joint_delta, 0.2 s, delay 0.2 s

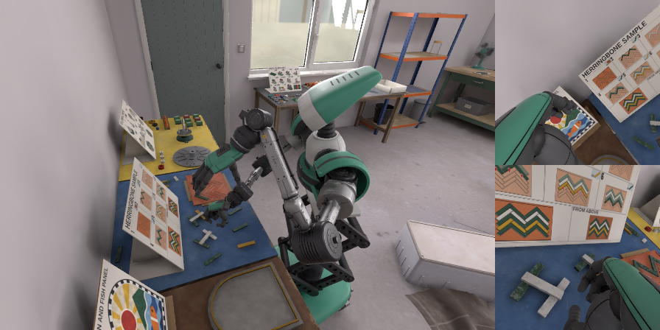R joints 54 -3 -67 88 3 -101 95, 492 129 37, 10 19 -98, 89 -45 0, 11, tips 18 29 107, 17 66 108, 6 43 74, -10 40 66, -22 40 59. L joints 93 64 -35 112 74 -115 44, 445 318 403, 0 0 -100, -98 -19 0, 96, tips 15 12 123, 21 -106 124, 4 -106 125, -13 -107 122, -28 -104 102. Torso joints 225. Base. Camera 383 881 837, -2 -84 -55, -100 1 3

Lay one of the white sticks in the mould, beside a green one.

R547465467410541543529499t500499500i500500500m500500500r500500500l500500500 L496502500500500503499500 T501 B500500500
